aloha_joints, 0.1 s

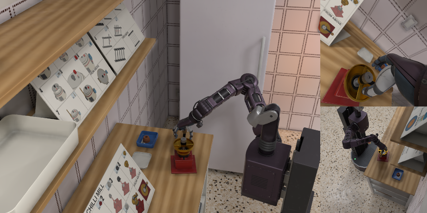R joints 136 47 -124 123 81 -57 67, 471 -122 183, 0 0 -100, 98 20 0, 60, tips 12 3 104, 20 76 105, 5 76 105, -8 34 55, -18 33 50. Torso joints 597. Base. Camera -122 1212 1281, 40 -74 -53, -89 -46 -3
[2.367, 0.816, -2.165, 2.149, 1.422, -1.001, 1.165, 0.74, 0.012, 0.003, 0.104, 0.020, 0.076, 0.105, 0.005, 0.076, 0.105, -0.008, 0.034, 0.055, -0.018, 0.033, 0.050, 0.597, 0.000, 0.000, 0.000]

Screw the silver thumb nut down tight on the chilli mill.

[2.425, 0.832, -2.111, 2.129, 1.562, -1.022, 1.051, 0.74, 0.012, 0.003, 0.104, 0.020, 0.076, 0.105, 0.005, 0.076, 0.105, -0.008, 0.034, 0.055, -0.017, 0.033, 0.050, 0.597, 0.000, 0.000, 0.000]
